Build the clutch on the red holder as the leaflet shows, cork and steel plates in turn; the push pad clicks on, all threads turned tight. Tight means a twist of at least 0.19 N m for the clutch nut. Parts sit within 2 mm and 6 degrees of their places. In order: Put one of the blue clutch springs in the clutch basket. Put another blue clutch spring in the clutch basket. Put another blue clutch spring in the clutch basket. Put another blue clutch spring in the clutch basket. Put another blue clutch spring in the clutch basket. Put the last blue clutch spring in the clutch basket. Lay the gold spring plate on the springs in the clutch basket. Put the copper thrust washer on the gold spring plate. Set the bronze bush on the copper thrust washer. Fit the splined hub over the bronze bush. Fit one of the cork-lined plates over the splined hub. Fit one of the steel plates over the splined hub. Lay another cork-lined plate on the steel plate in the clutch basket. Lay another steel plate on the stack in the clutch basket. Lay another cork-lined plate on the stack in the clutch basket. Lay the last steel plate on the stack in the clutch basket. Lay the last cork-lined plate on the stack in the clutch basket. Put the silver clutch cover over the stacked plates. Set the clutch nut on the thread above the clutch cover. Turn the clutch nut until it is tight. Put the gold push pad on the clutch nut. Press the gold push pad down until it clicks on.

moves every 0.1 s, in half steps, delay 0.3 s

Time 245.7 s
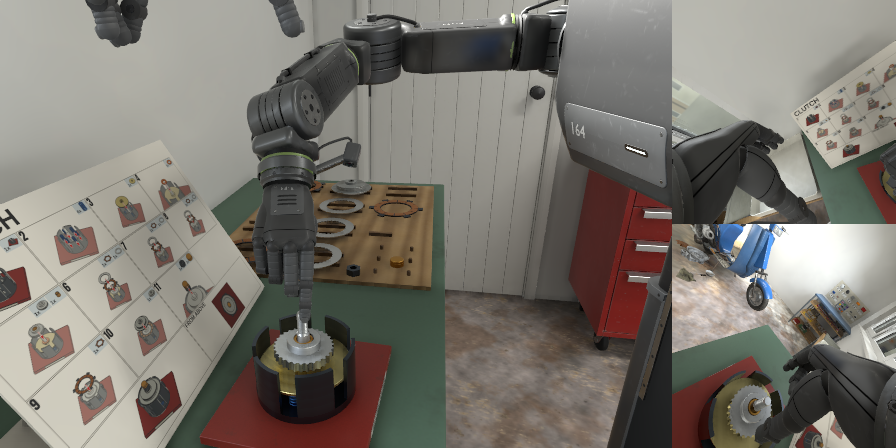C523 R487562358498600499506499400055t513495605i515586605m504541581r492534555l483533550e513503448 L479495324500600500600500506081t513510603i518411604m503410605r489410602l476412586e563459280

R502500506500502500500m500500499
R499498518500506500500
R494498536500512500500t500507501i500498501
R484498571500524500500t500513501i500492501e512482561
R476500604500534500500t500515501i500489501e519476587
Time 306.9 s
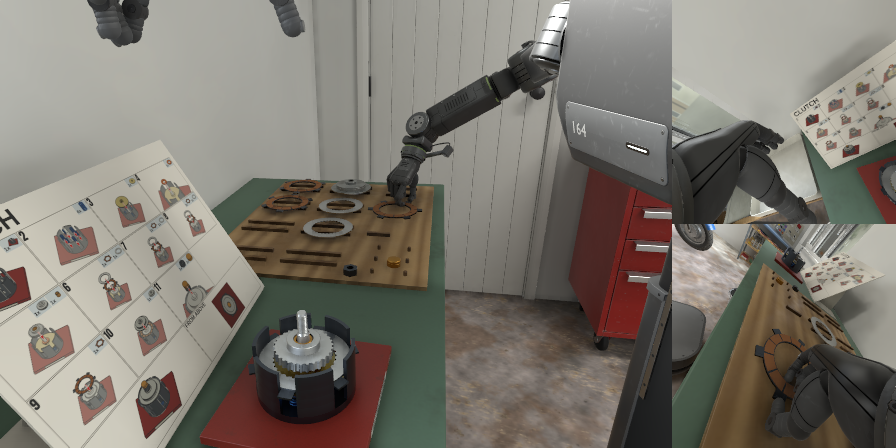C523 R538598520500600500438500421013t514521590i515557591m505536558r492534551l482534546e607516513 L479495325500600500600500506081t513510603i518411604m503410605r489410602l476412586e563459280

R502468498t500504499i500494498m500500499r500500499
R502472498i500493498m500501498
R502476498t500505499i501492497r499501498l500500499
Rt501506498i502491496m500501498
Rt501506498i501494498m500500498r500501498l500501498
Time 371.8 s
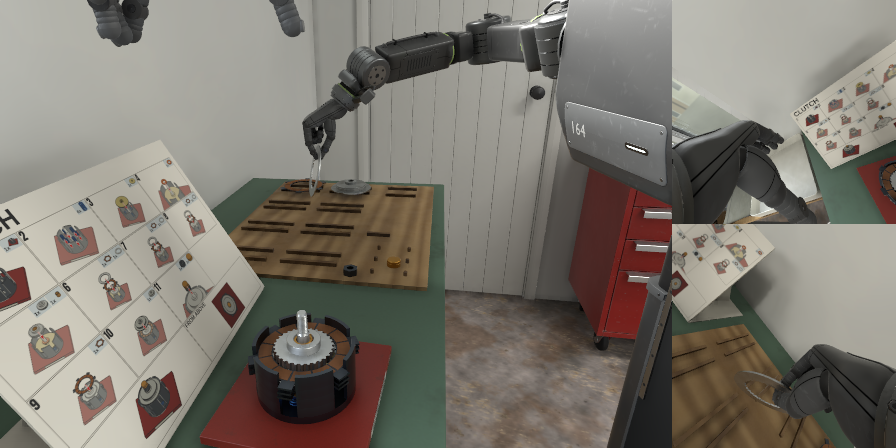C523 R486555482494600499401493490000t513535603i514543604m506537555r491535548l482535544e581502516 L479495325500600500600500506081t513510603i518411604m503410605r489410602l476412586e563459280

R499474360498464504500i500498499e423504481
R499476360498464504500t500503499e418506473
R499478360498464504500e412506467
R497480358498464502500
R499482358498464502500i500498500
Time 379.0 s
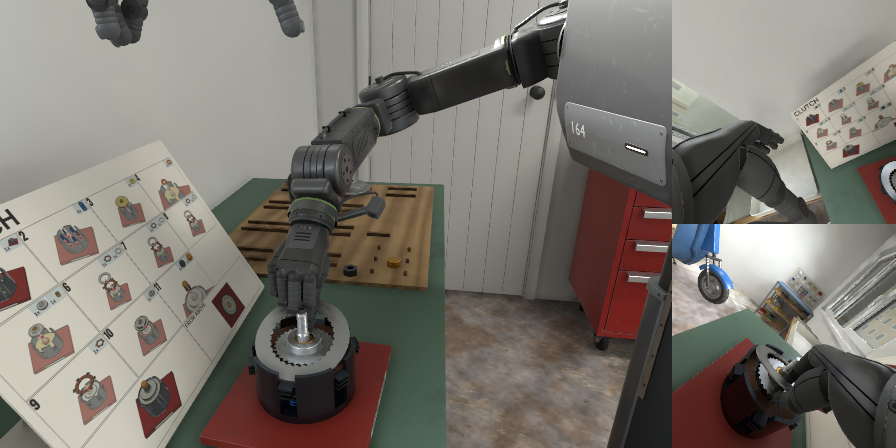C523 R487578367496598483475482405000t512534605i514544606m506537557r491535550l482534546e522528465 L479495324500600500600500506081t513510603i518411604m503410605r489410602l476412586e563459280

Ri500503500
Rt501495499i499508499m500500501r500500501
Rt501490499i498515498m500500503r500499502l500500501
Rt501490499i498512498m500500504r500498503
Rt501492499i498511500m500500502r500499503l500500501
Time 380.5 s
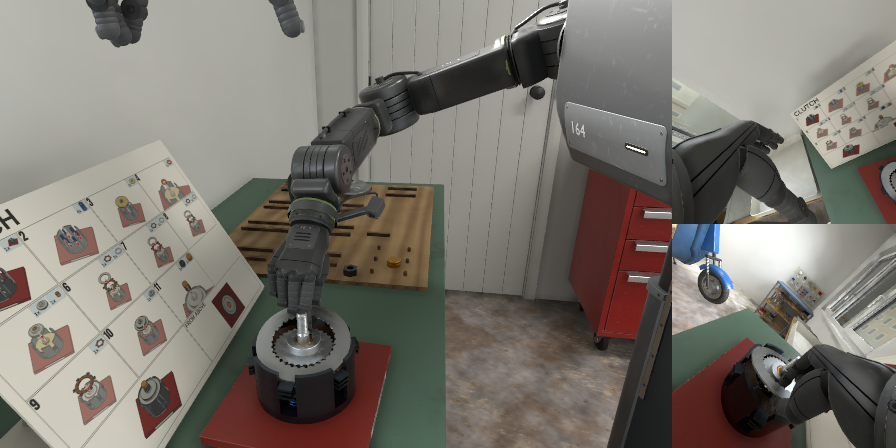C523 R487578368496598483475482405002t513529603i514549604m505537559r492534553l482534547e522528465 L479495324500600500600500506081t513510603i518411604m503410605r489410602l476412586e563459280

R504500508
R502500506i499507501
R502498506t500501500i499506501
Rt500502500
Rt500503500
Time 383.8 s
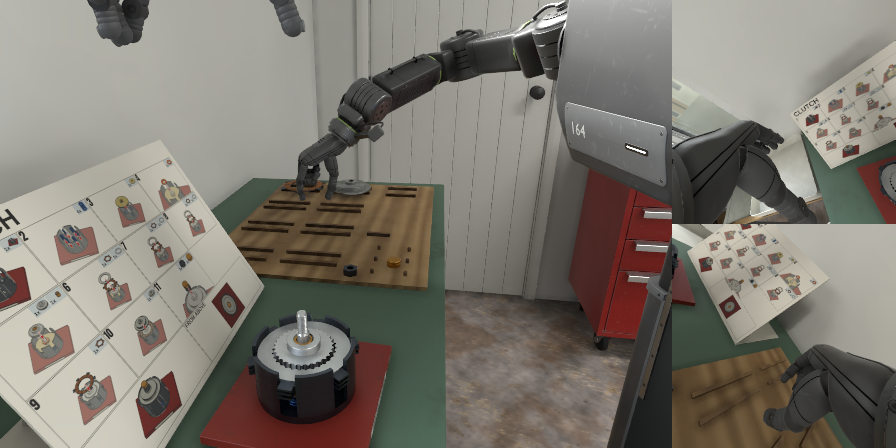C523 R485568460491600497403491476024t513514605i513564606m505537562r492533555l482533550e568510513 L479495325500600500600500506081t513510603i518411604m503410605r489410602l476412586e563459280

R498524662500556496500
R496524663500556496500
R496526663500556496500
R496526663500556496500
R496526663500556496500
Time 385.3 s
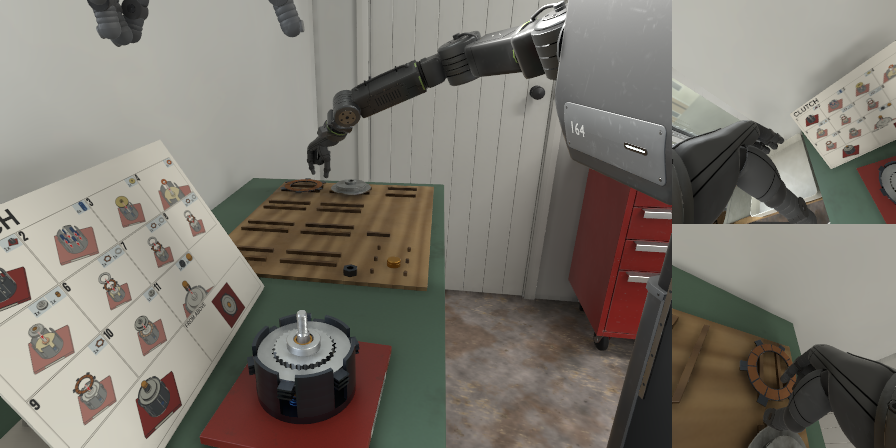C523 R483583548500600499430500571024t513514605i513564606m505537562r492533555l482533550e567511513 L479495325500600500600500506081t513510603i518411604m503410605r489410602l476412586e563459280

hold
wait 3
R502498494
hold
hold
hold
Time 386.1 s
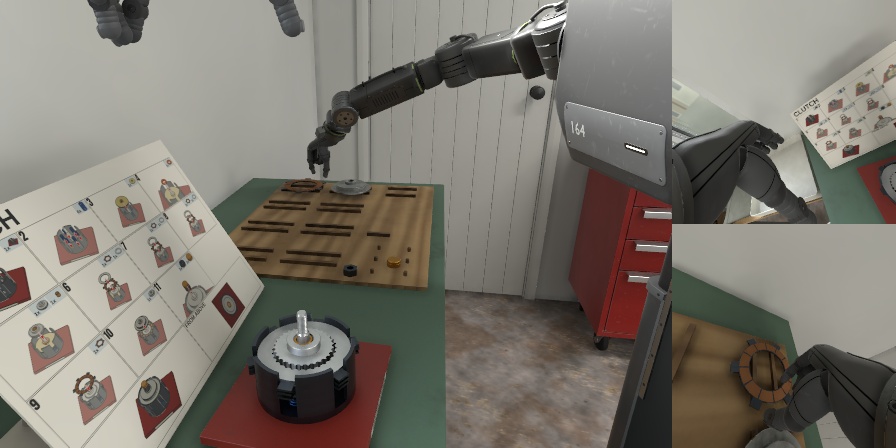C523 R482583551500600500433500574024t513514605i513564606m505537562r492533555l482533550e566512512 L479495325500600500600500506081t513510603i518411604m503410605r489410602l476412586e563459280

hold
R500506496500494500500
R496516496500486500500
R494534494500476500500
R494546494500472500500
R494548494500476500500
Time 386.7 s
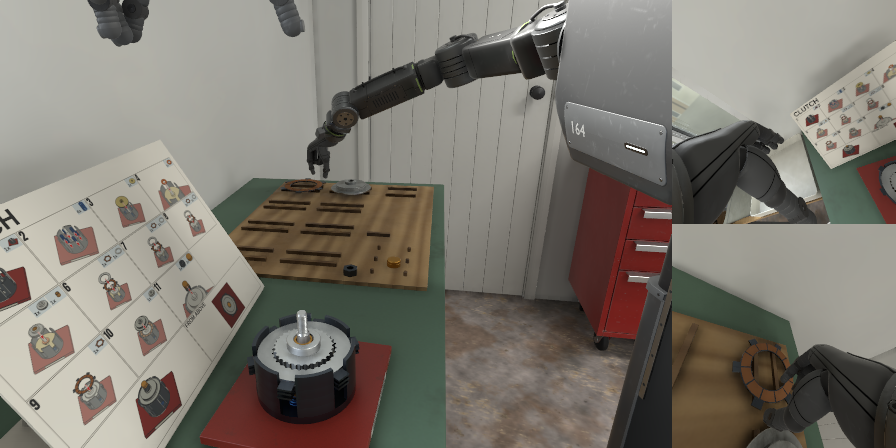C523 R482584550500600500432500573024t513514605i513564606m505537562r492533555l482533550e566512512 L479495325500600500600500506081t513510603i518411604m503410605r489410602l476412586e563459280

R498544496
R500532498
R502522498
R502512498
hold
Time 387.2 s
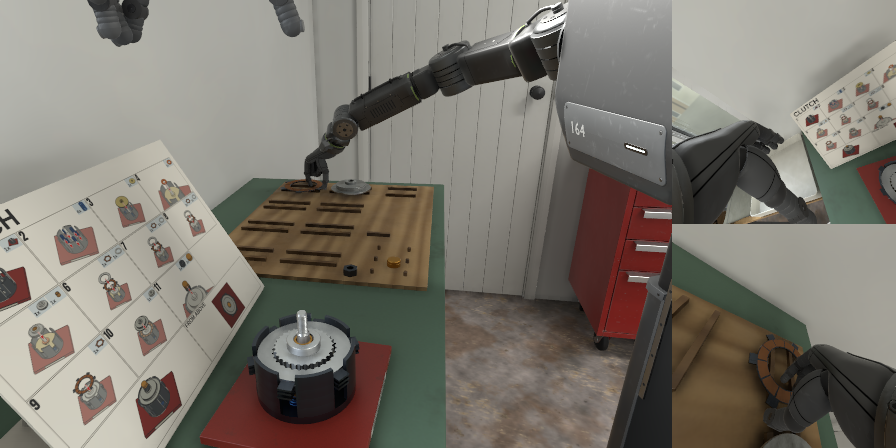C523 R481592550500600500422500563024t513514605i513564606m505537562r492533555l482533550e562516510 L479495325500600500600500506081t513510603i518411604m503410605r489410602l476412586e563459280

hold
Ri500501499
hold
hold
R502498498
R502496498498500498500
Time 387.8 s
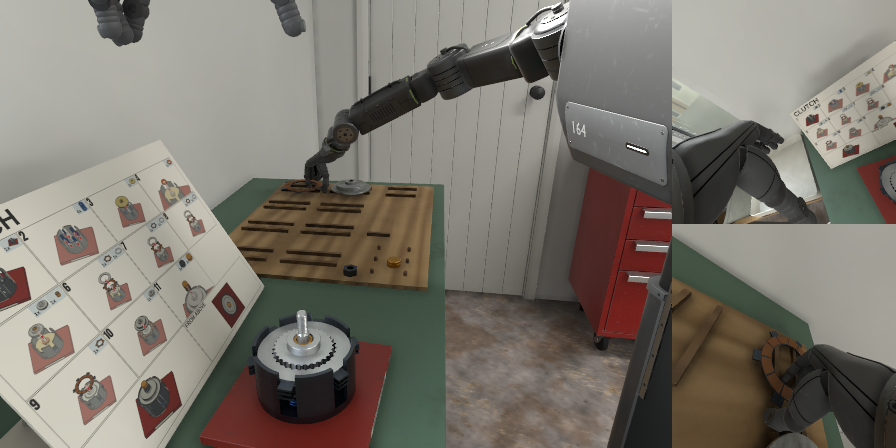C523 R481595550500600500422500562024t513514605i512564605m505537562r492533555l482533550e561518509 L479495325500600500600500506081t513510603i518411604m503410605r489410602l476412586e563459280

R502494498498500496500
R502492498496500496500
R502492498i500499501
hold
hold
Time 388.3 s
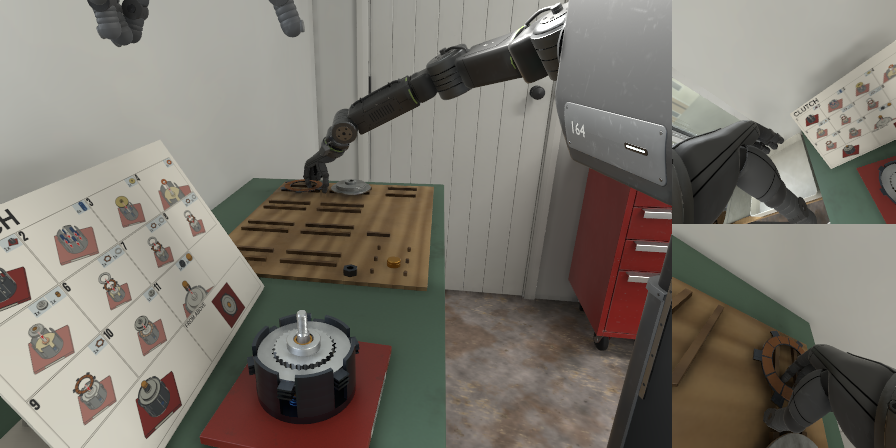C523 R480595550501600499422502562025t512514604i512565605m505537562r492533555l482533550e561518509 L479495325500600500600500506081t513510603i518411604m503410605r489410602l476412586e563459280

Rt500503500i500497500
Rt500505500i500493500
Rt500505500
Rt500505500i500493500
Rt500504500i500493500
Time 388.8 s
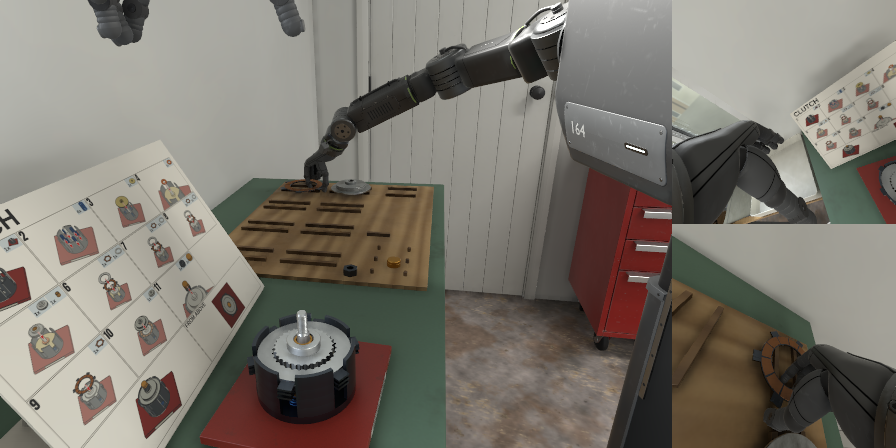C523 R481594550502600498422503562022t513515605i512563606m505537562r492533555l482533550e561517509 L479495325500600500600500506081t513510603i518411604m503410605r489410602l476412586e563459280

Rt500504500i501493500
Rt501508498i502490497r500500499
Rt502517495i503483493m500500497r500500498l501500498
Rt502525492i504477490r500500497
Rt502525492
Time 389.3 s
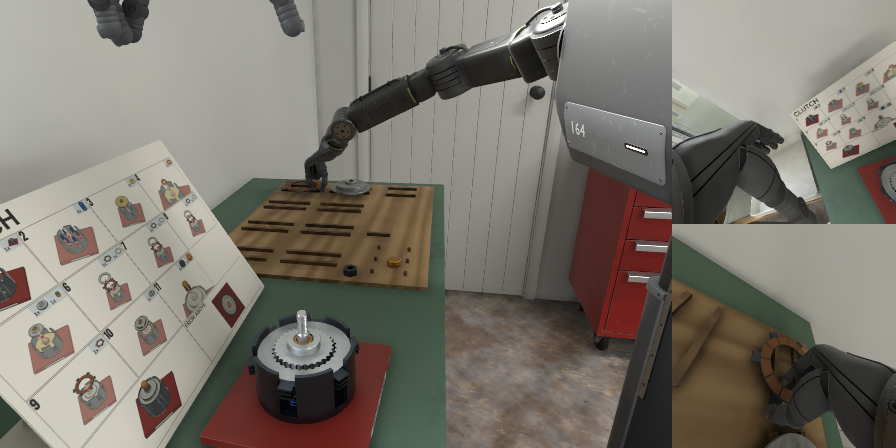C523 R480594550502600498422503562015t513519605i513556606m505537562r492533555l482533550e561517509 L479495325500600500600500506081t513510603i518411604m503410605r489410602l476412586e563459280

Ri502477491m500500497r500500498l501500498
Rr500500498
Rt505523492i497476490m500500497r500500498l500500498
Rt508522492i493476489m500500497r500500498l500500498
Rt512522493r500500498
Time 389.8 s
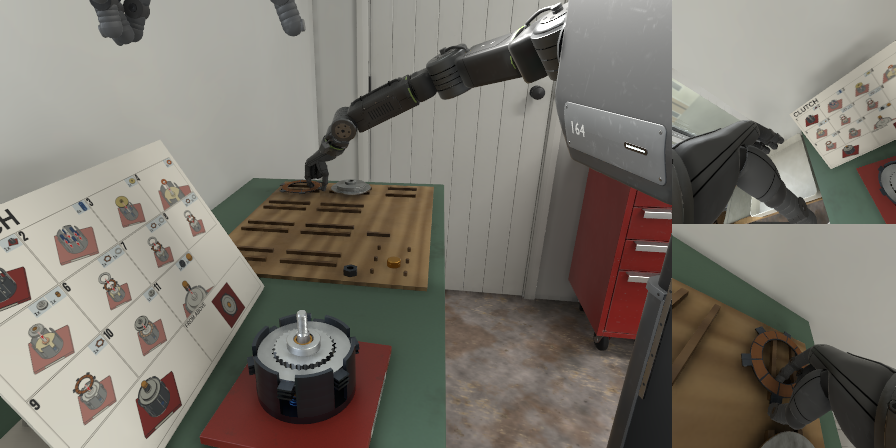C523 R481594551502600498422503563011t510522604i522554606m505537558r492533552l483533547e561517509 L479495325500600500600500506081t513510603i518411604m503410605r489410602l476412586e563459280

Ri499486493m500500498r500500498l500501498
Rt506509497i500494498m500501498r500501498
Rt503505498i501497499m500500499r500500499
R502498498t500500499i501499499m500500501r500500501l500499501
Rt499499500i500500499
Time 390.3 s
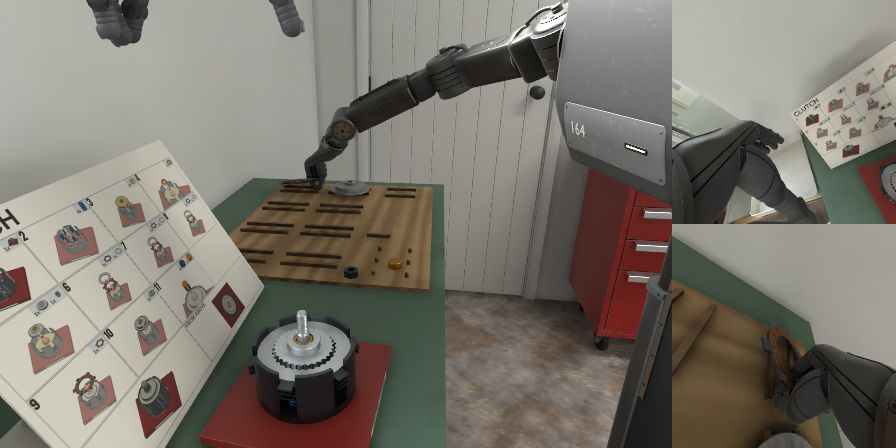C523 R480594550502600498422503562000t513534601i515541601m505537554r492533549l482533544e561517509 L479495325500600500600500506081t513510603i518411604m503410605r489410602l476412586e563459280

Rt499499500i500501500
Rt500499500i500502500
Rt500498500i500502500
Rt501488502i500514502m500500502r500500502l501500501
Rt501485503i499517503m500499504l500500503
Rt500487503i498515503m500499506
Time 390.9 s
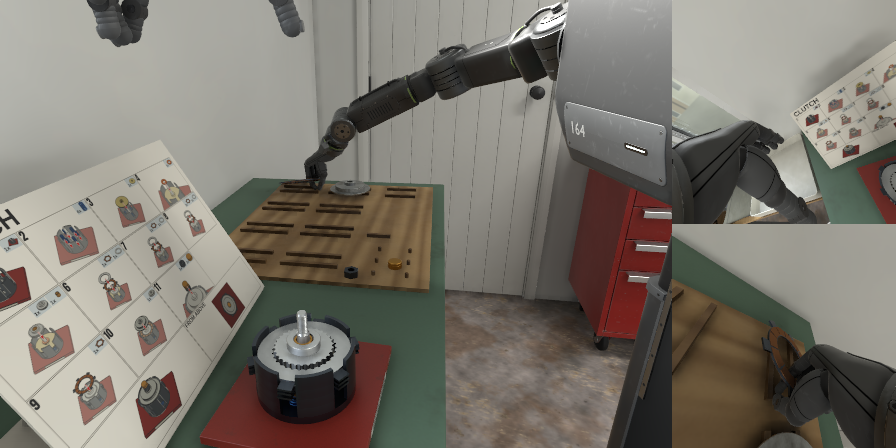C523 R480594550502600498422503562000t512532601i515543602m505538555r492533550l482533545e561517509 L479495325500600500600500506081t513510603i518411604m503410605r489410602l476412586e563459280

Rt500492501i498509501r500500502
Rm500500503l500500501
Ri499502500r500500502l501500501
Rr500500502l501500501
Rl500500501
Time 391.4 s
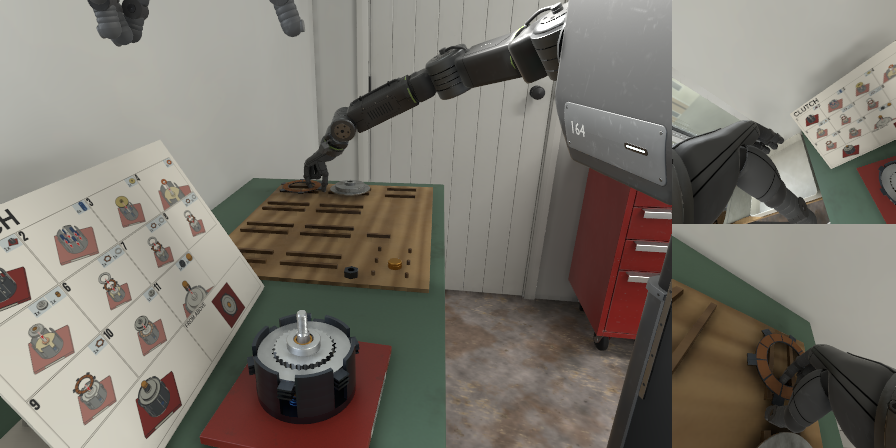C523 R480594550502600498422503562021t512516604i513562605m505536561r492533552l482533548e561517509 L479495325500600500600500506081t513510603i518411604m503410605r489410602l476412586e563459280

R502494498l500500501
R502486498r500501501l500500501
R504472502
R508454505
R510446507
R513448509
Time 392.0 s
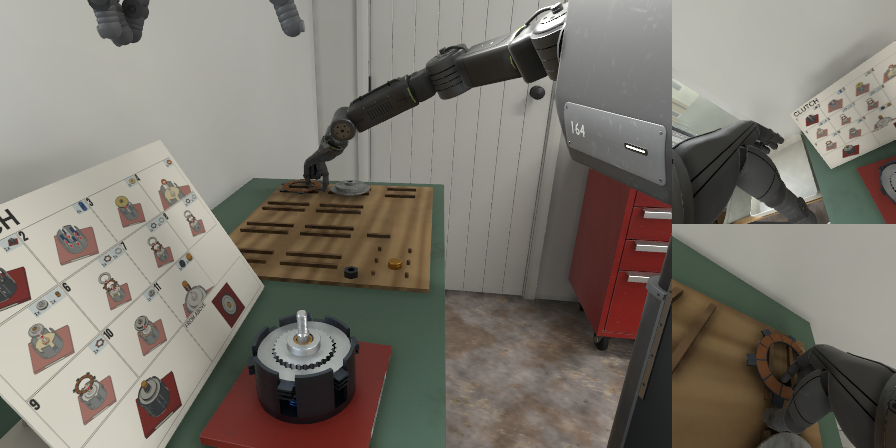C523 R480594550502600498422503562024t512514604i513564605m505536562r492533555l482533550e561517509 L479495325500600500600500506081t513510603i518411604m503410605r489410602l476412586e563459280

R510460507
hold
R504488500
hold
hold
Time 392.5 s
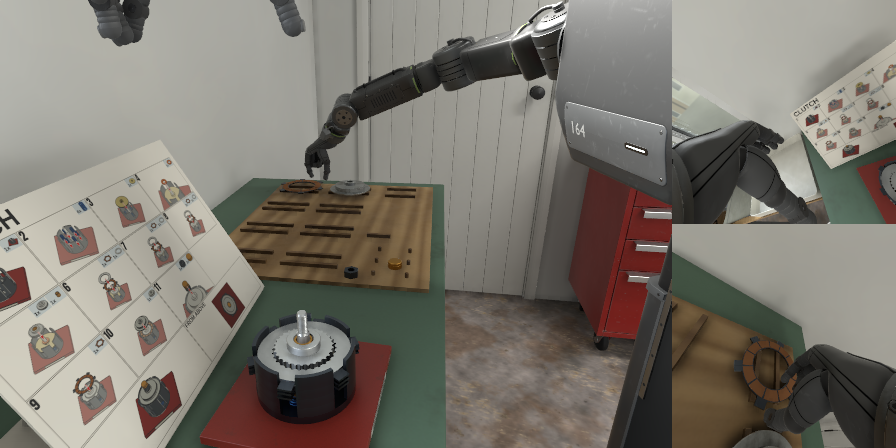C523 R482586551502600498422503562024t512514604i513564605m505536562r492534555l482533550e564513511 L479495325500600500600500506081t513510603i518411604m503410605r489410602l476412586e563459280

hold
R502506496502492502500
R500516494502484502500
R498532492504476504500
R495542490504472504500
R496546492504478504500
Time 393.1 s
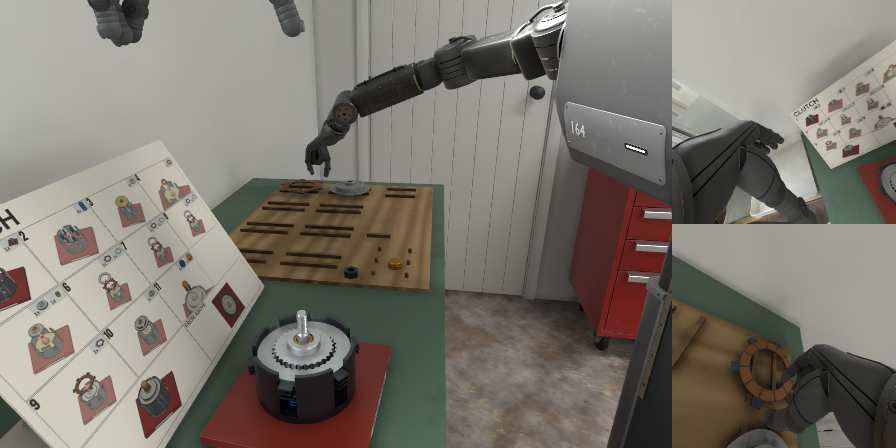C523 R482584552502600498421503562024t512514604i513564605m505536562r492534555l482533550e565513512 L479495325500600500600500506081t513510603i518411604m503410605r489410602l476412586e563459280

R498542494502486502500
R500532496
R502522498
R504512498
hold
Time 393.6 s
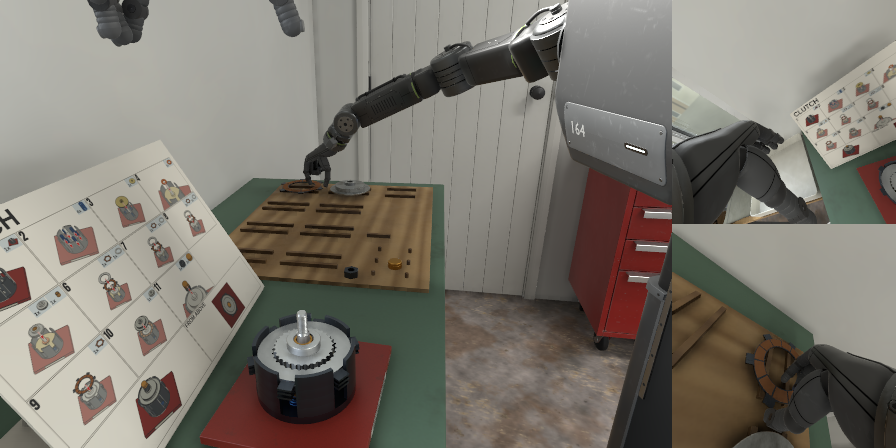C523 R481592550500600500413500549024t512514604i513564605m505536562r492534555l482533550e563517510 L479495325500600500600500506081t513510603i518411604m503410605r489410602l476412586e563459280

hold
R502500498
hold
hold
R502498498i500500501
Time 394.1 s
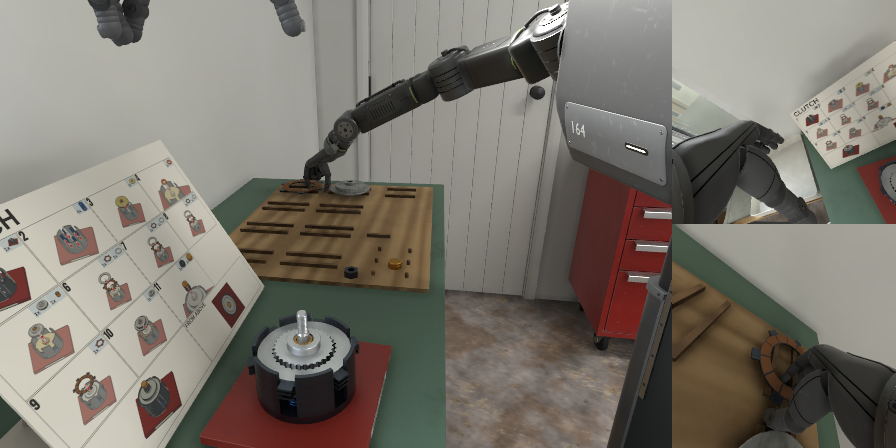C523 R481595550500600500413500548024t512514604i512564605m505536562r492534555l482533550e562518509 L479495325500600500600500506081t513510603i518411604m503410605r489410602l476412586e563459280

R502496498498500498500
R502494498498500496500
R502492498498500494500
Ri501501500
hold
Ri500500499
Rt500502500i499495499
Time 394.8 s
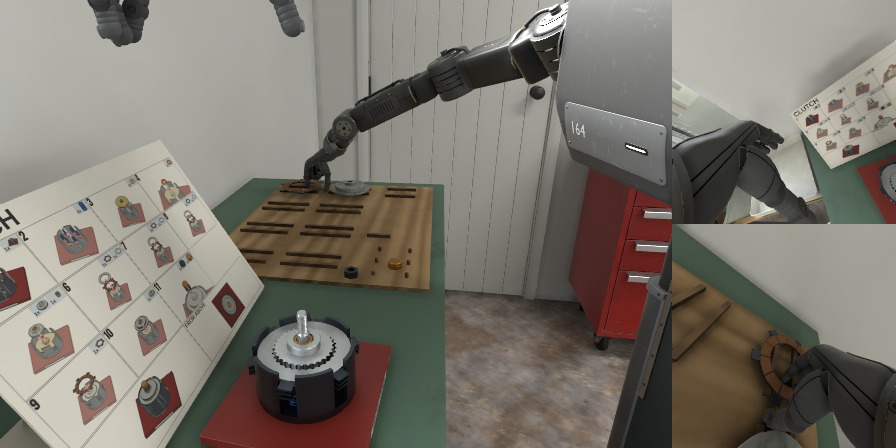C523 R481594550502600499412502548024t512514604i512565606m505536562r492534555l482533550e561518509 L479495325500600500600500506081t513510603i518411604m503410605r489410602l476412586e563459280

Rt500504501
Rt500504500i500495500
Rt500504500i500496500
Rt500505500i500496500
Ri500495500
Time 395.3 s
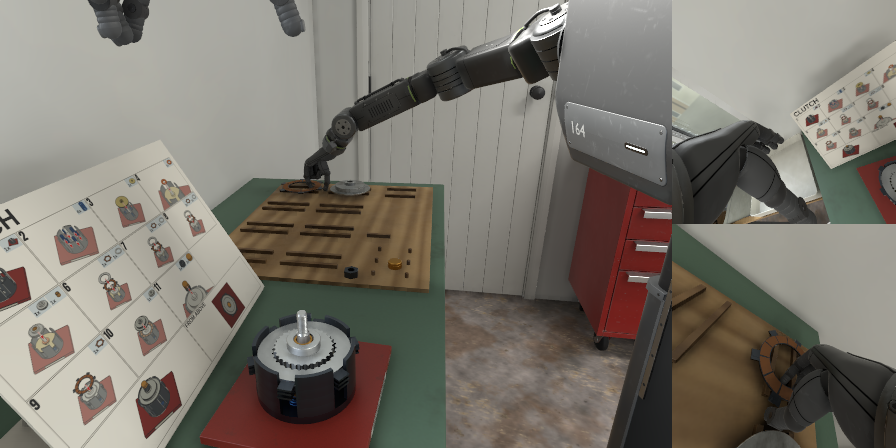C523 R481594550503600499413503548020t513516605i512561605m505536562r492534555l482533550e561518509 L479495325500600500600500506081t513510603i518411604m503410605r489410602l476412586e563459280

Rt500499500i500498500
Rt501508498i502492498r500500499
Rt502517495i503484495m500500498r500500497l500500498
Rt502524492i503478492m500500497l501500498
hold
Rt502523492i503478492m500500497r500500498l501501498
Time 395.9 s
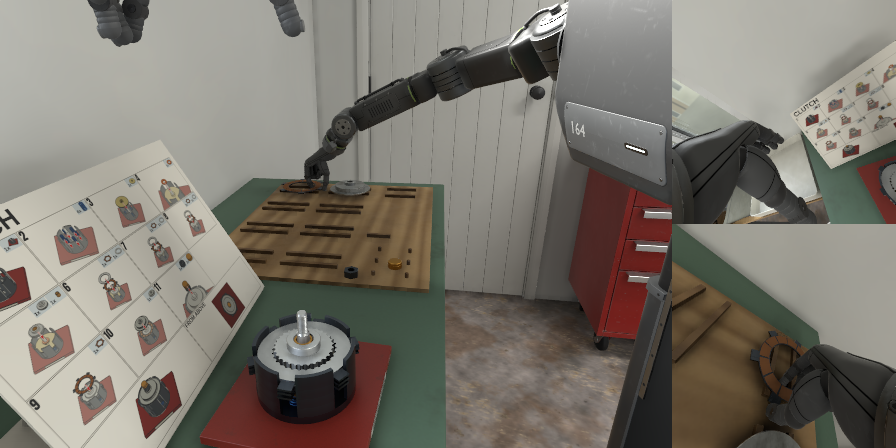C523 R481594550503600499413503548014t513520604i513556605m505536562r492534555l482533550e561518509 L479495325500600500600500506081t513510603i518411604m503410605r489410602l476412586e563459280

Rr500500498
Ri504478492m500500497r500500498l500500498
Rr499500498l500500498
hold
Rm500500498r500500498l500500498
R502496498
R502490498
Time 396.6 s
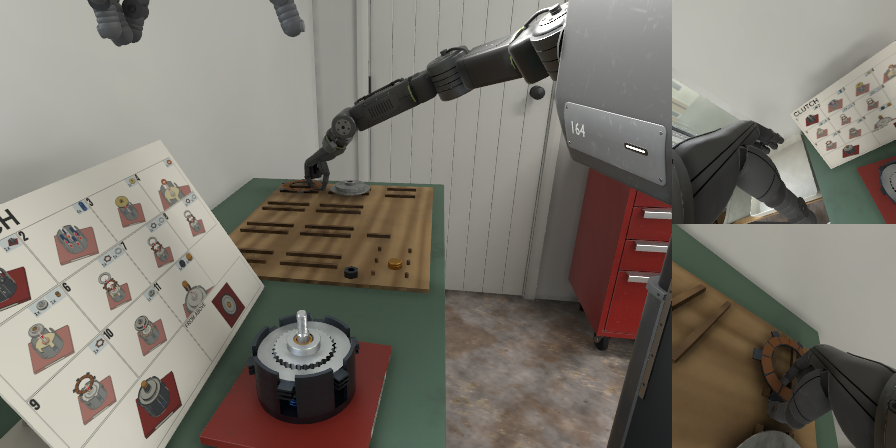C523 R481594550503600499413503548012t513522604i512556605m506537556r492534550l482533545e561518509 L479495325500600500600500506081t513510603i518411604m503410605r489410602l476412586e563459280

R502480498m500501498r500501499l500501499
R502456496500498500500
R501436488500496500500
R504424464500490500500
R506422434500482500500t502522493r499501499l500501499
R508434397500470502500
